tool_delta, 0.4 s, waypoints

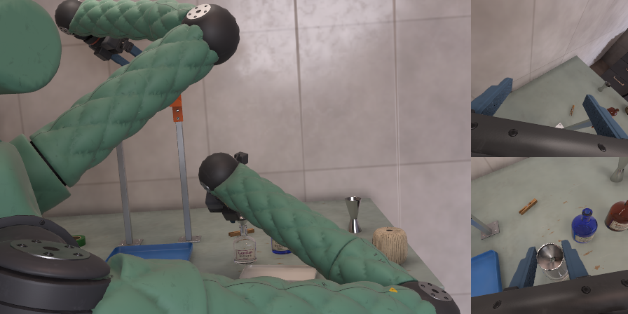R -9 359 1320, 18 65 74, 97 0 -24, 38. L -270 -16 1609, 62 58 52, 65 -1 -76, 110. Camera 465, -1 16 99, 100 7 0

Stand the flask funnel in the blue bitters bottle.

R502500499500500500494 L500500500500500500500
